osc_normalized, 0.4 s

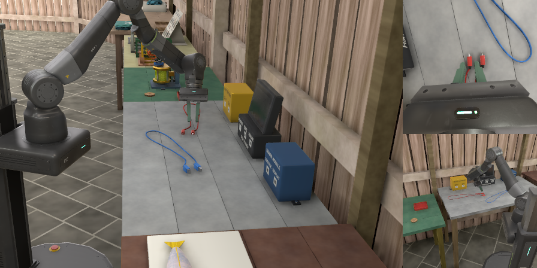R 525 299 57, 11 -42 -90, -97 -26 0, 21. Base. Camera 971 -1398 679, -22 91 -36, 97 25 3

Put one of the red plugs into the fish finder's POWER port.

[-0.002, -0.012, -0.015, 0.000, 0.000, 0.000, 0.62, 0.000, 0.000, 0.000]
